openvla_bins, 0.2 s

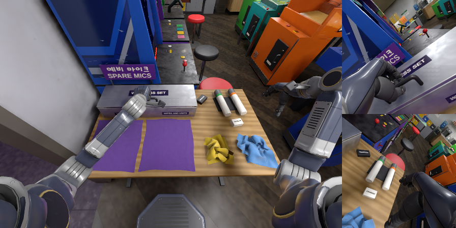R 439 -46 575, 0 62 79, 0 -79 62, 96, tips 15 -12 123, 21 106 124, 4 106 125, -13 107 122, -28 104 102. L -124 -86 720, 0 23 97, 1 97 -23, 6, tips 15 -36 124, 21 -57 125, 4 -58 125, -13 -58 122, -27 -54 109. Base. Head 0 52. Camera 659, 0 -61 -79

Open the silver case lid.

128 128 128 128 128 128 255 128 128 128 128 128 128 128 128 128 128 128 128 128 128 128 128 128 128 128 128 128 0 128 124 126 128 131 126 128 131 127 129 131 128 128 129 128 128 128 128 128 128
